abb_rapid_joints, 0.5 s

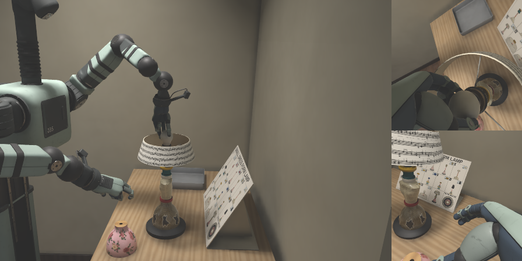R joints 90 73 72 136 25 18 -41, 396 -121 976, -11 59 -80, 99 17 0, 70, tips 13 -2 105, 20 81 106, 6 81 106, -8 34 56. L joints 138 10 46 90 67 -49 106, 494 117 1109, 30 -40 -87, 53 -69 50, 38, tips 13 -13 105, 20 -64 105, 5 -63 105, -8 -36 47. Torso joints 787. Base. Camera 779 -995 1457, -15 95 -27, 99 16 3
T_ROB_R: MoveAbsJ [89.8,73.1,71.6,135.9,24.9,18.3,-40.8], vmax, fine, tool0;
T_ROB_R: g_MoveTo 70.2;
T_ROB_R: Set_thumb [12.9,-2.0,104.7];
T_ROB_R: Set_index [19.6,80.7,105.6];
T_ROB_R: Set_middle [5.8,80.9,105.7];
T_ROB_R: Set_ring [-8.5,33.7,55.8];
T_ROB_L: MoveAbsJ [137.5,9.7,46.5,90.2,66.6,-49.0,106.1], vmax, fine, tool0;
T_ROB_L: g_MoveTo 37.9;
T_ROB_L: Set_thumb [13.4,-13.3,104.6];
T_ROB_L: Set_index [20.0,-64.1,105.1];
T_ROB_L: Set_middle [4.7,-63.4,104.9];
T_ROB_L: Set_ring [-8.3,-36.2,46.7];
Set_torso [786.6];
Set_base [0.0,0.0,0.0];

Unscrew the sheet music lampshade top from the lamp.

T_ROB_R: MoveAbsJ [89.7,73.1,71.6,135.9,24.7,18.3,-40.9], vmax, fine, tool0;
T_ROB_R: g_MoveTo 70.0;
T_ROB_R: Set_thumb [13.0,-1.2,104.5];
T_ROB_R: Set_index [19.7,80.2,105.6];
T_ROB_R: Set_middle [5.8,81.1,105.8];
T_ROB_R: Set_ring [-8.6,33.7,56.2];
T_ROB_L: MoveAbsJ [132.1,10.6,54.1,85.3,70.4,-50.1,163.3], vmax, fine, tool0;
T_ROB_L: g_MoveTo 23.0;
T_ROB_L: Set_thumb [15.5,-30.3,100.6];
T_ROB_L: Set_index [19.0,-54.8,103.4];
T_ROB_L: Set_middle [4.6,-55.3,102.8];
Set_base [0.1,0.0,0.0];
